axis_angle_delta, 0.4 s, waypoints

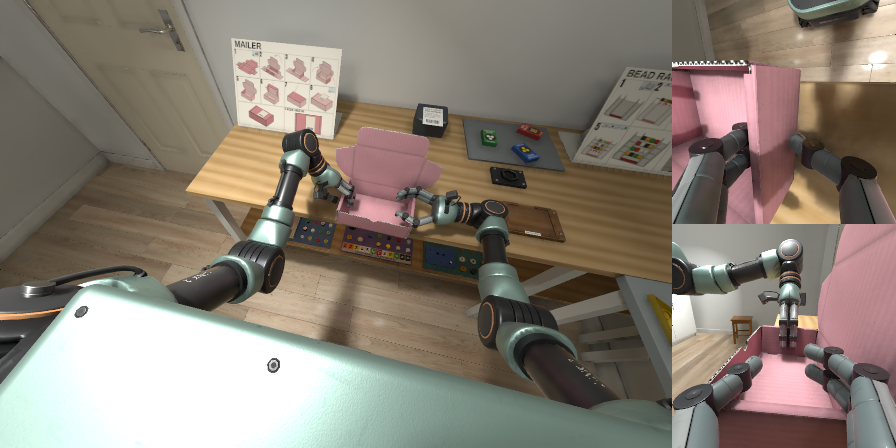R 565 -79 76, 0 100 -7, 99 1 11, 43, tips 0 -31 145, 12 28 147, -12 29 147. L 577 97 25, 2 -49 -87, 7 87 -49, 17, tips 0 13 143, 12 -22 147, -12 -21 147. Base. Head 13 57. Camera 117 15 619, 53 12 -84, 22 -97 0

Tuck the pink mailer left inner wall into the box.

right position: -0.3 -0.2 -1.2; rotation: 0.52 -0.84 0.13 1.1; gripper: 4.3; thumb: 0.0 -0.1 0.0; index: 0.0 0.0 0.0; middle: 0.0 -0.2 -0.1
left position: 0.2 0.2 0.0; rotation: -1.00 0.06 -0.01 6.1; gripper: 0.0; thumb: 0.0 -1.8 -0.9; index: 0.0 2.7 -1.2; middle: 0.0 2.1 -0.8
base: 0.0 0.0 0.0
